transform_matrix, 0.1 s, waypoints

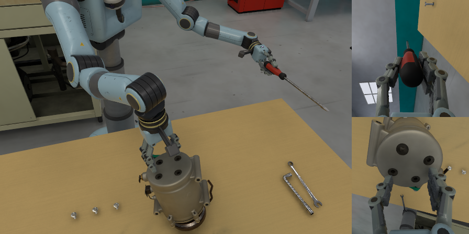R 589 -503 240, 9 13 -99, -52 -84 -16, 63. L 719 220 166, 71 -69 -11, -8 8 -99, 30. Camera 851 -938 824, -35 67 -65, 88 47 1
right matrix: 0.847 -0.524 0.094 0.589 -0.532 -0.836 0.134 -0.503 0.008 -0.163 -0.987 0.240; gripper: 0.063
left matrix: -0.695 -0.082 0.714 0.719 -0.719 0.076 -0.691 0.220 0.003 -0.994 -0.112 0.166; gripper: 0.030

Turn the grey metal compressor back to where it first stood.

right matrix: 0.840 -0.532 0.101 0.594 -0.542 -0.830 0.132 -0.503 0.014 -0.166 -0.986 0.224
left matrix: -0.695 -0.084 0.714 0.719 -0.719 0.066 -0.692 0.220 0.011 -0.994 -0.106 0.166; gripper: 0.001
